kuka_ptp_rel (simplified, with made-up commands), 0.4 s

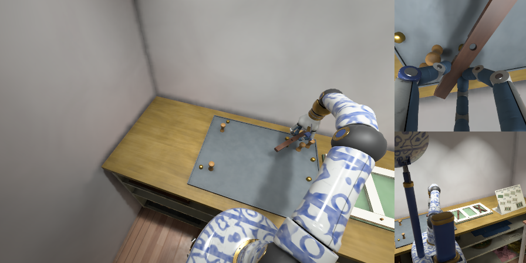R joints 23 62 22 54 -17 66 -56, 671 -135 103, 3 6 -100, 64 76 7, 13, tips 0 -23 145, 6 9 142, -6 8 141. Torso joints 574. Base. Camera 12 176 773, 60 21 -78, 33 -94 0

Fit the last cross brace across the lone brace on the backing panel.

PTP_REL {A1 6.76, A2 -0.30, A3 2.21, A4 0.72, A5 -3.04, A6 2.42, A7 -20.72}
GRIP(18.5)
SET_thumb({thumb_x 0.0, thumb_y 0.5, thumb_z -0.9})
